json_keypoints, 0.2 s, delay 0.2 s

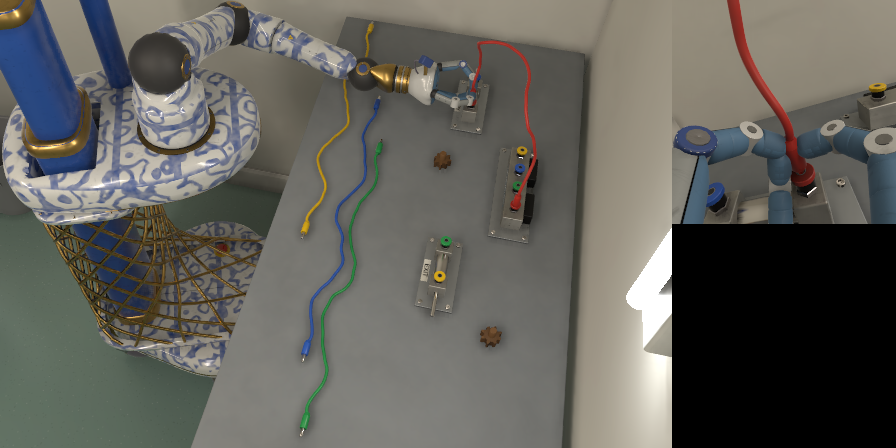R 704 29 86, 93 -37 3, -23 -64 -74, 5, tips 0 -7 130, 11 12 131, -8 1 129. Base. Camera 250 -1044 1174, 8 57 -82, 99 -13 0
{"arm": {"points": [592.9, 73.1, 82.4, 707.3, 37.1, 95.3, 701.7, 21.3, 77.1], "thumb": [0.0, -6.5, 130.1], "index": [11.0, 12.2, 130.6], "middle": [-8.1, 0.8, 129.4]}, "base": [0.0, 0.0, 0.000]}

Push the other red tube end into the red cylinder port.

{"arm": {"points": [593.2, 73.5, 66.5, 709.7, 43.0, 85.5, 700.1, 16.2, 54.3], "thumb": [0.0, 16.1, 109.1], "index": [-17.8, -10.4, 97.2], "middle": [19.0, -10.7, 97.7]}, "base": [0.1, 0.0, 0.000]}
